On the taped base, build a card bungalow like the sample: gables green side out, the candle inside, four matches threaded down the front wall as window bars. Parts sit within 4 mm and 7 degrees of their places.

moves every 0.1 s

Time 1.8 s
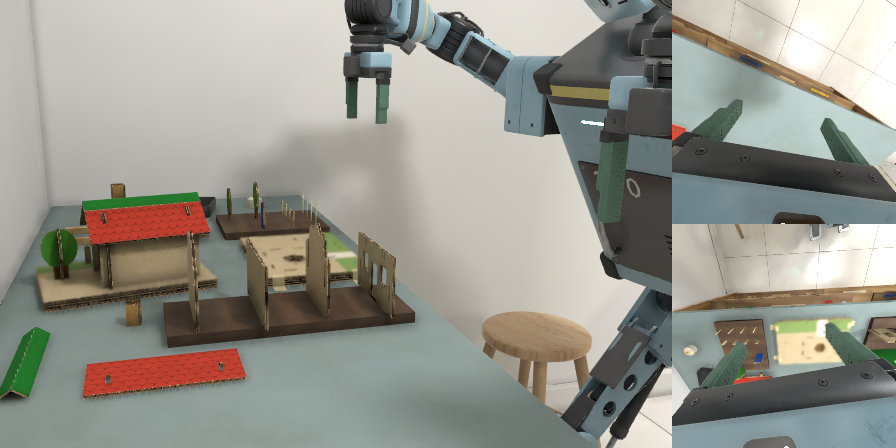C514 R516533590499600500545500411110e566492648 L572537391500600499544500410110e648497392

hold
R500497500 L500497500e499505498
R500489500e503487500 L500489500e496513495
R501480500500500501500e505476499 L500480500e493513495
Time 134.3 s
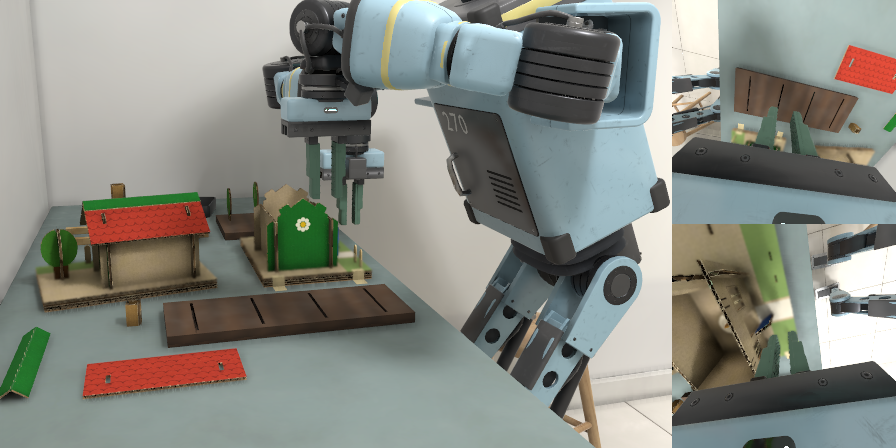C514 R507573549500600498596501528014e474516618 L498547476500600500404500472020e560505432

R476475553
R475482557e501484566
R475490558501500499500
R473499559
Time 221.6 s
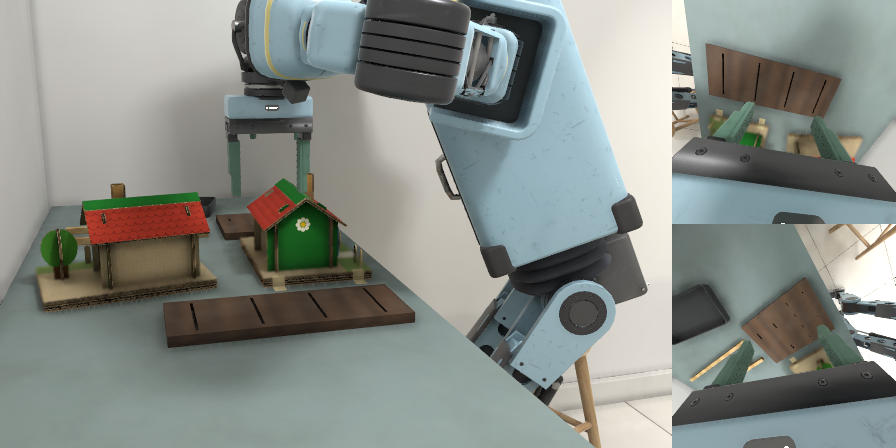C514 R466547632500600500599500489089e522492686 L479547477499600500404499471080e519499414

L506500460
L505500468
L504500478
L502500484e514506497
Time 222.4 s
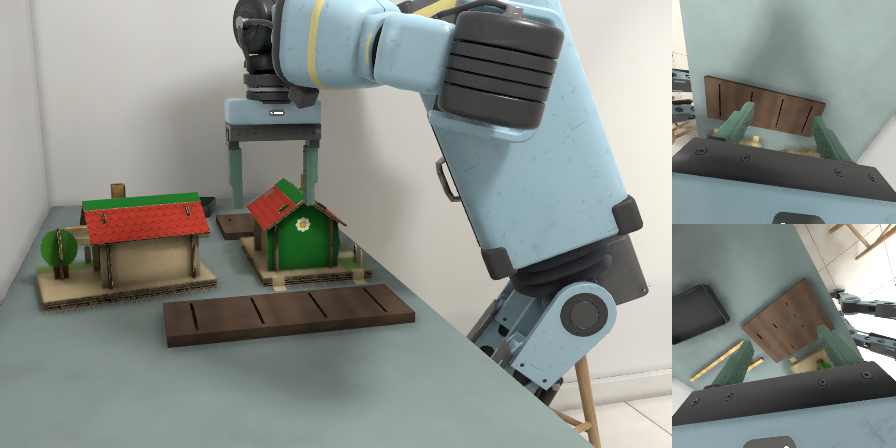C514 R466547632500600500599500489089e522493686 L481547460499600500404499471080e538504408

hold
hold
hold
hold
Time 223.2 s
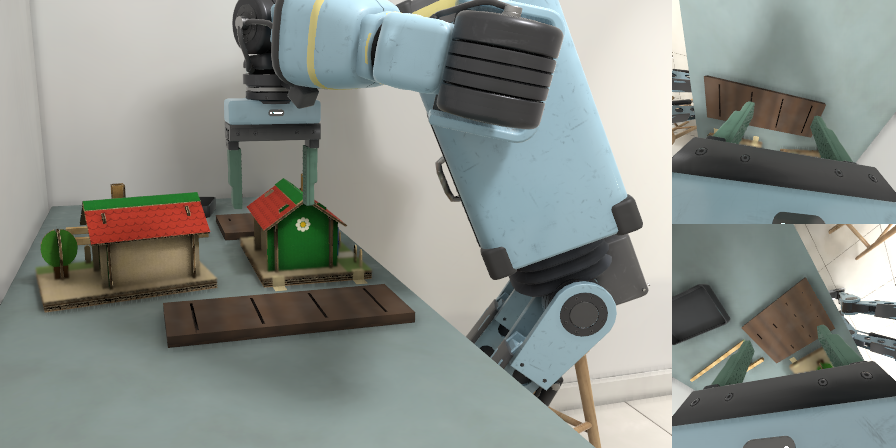C514 R466547632500600500599500489089e522493686 L481547460499600500404499471080e538504408

hold
hold
hold
hold
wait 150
done
